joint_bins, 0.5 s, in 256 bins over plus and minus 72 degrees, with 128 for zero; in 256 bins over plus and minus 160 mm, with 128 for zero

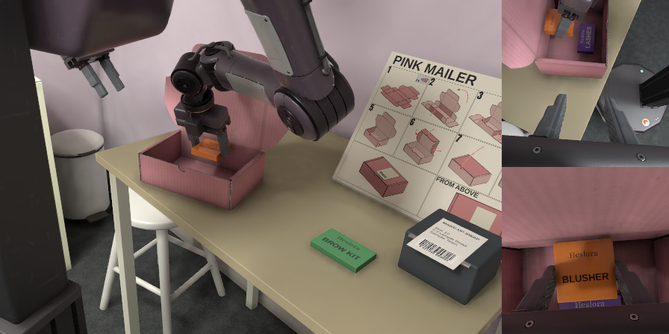R joints 25 19 -62 92 -40 -72 102, 434 5 72, 37 0 -93, 0 -100 0, 67. L joints 42 79 -68 111 -52 17 27, 370 229 188, -1 -62 -79, -100 1 0, 44. Torso joints 920. Base. Camera -423 -503 551, 80 38 -47, 45 -89 5

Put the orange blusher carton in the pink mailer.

136 127 110 113 145 141 127 190 128 128 128 128 128 128 128 102 129 128 128 128
